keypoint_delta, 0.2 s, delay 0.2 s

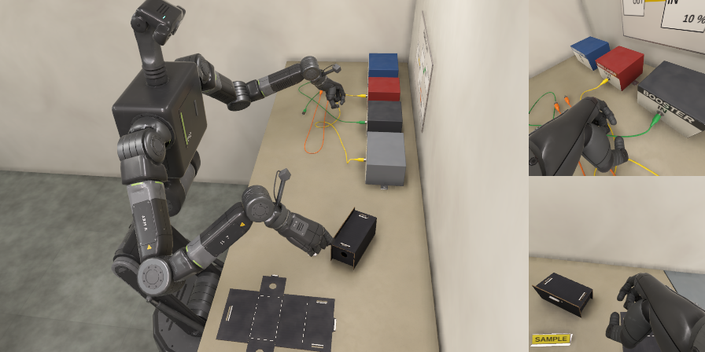R 67 939 883, 21 91 37, 87 0 -50, 12, tips 17 28 106, 18 66 107, 6 44 74, -10 40 66, -22 39 60. L 231 1034 1699, 25 91 -34, -56 -15 -82, 12, tips 18 -28 107, 17 -66 108, 7 -43 74, -10 -40 66, -22 -39 60. Base. Camera 1112, -4 63 78, 100 7 0

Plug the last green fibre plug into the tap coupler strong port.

R500500500t500500500i500500500m500500500r500500500l501500500 L470489546457502495483501482t500501500i500499500m500500501r500500500l500500500 B500500500
